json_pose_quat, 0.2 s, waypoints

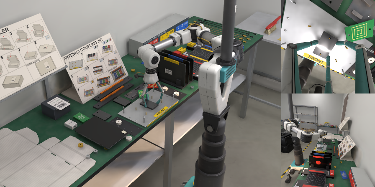R 442 -85 23, 0 1 -100, -8 -100 -1, 69, tips 0 -46 199, 33 19 199, -33 19 199. Base. Camera -590 1569 1368, 46 -70 -55, -83 -55 0
{"arm": {"position": [0.442, -0.085, 0.023], "rotation": [0.005, -0.999, 0.042, 0.002], "gripper": 0.069, "thumb": [0.000, -0.046, 0.199], "index": [0.033, 0.019, 0.199], "middle": [-0.033, 0.019, 0.199]}, "base": [0.000, 0.000, 0.000]}

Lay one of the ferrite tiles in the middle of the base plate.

{"arm": {"position": [0.443, -0.085, 0.017], "rotation": [-0.001, -0.999, 0.042, 0.002], "gripper": 0.054, "thumb": [0.000, -0.031, 0.197], "index": [0.030, 0.009, 0.197], "middle": [-0.030, 0.009, 0.197]}}
